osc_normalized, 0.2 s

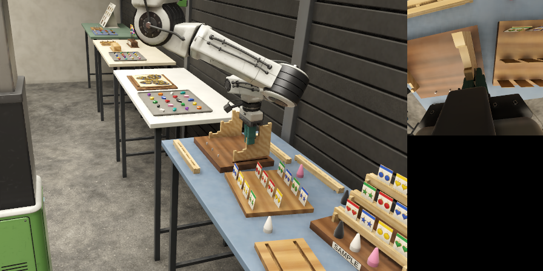R 712 130 109, 6 0 -100, -1 -100 0, 8. Base. Camera 50 -1043 671, 35 86 -38, 93 -36 5

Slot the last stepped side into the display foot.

[-0.002, -0.005, -0.030, 0.000, 0.000, 0.000, 0.99, 0.000, 0.000, 0.000]
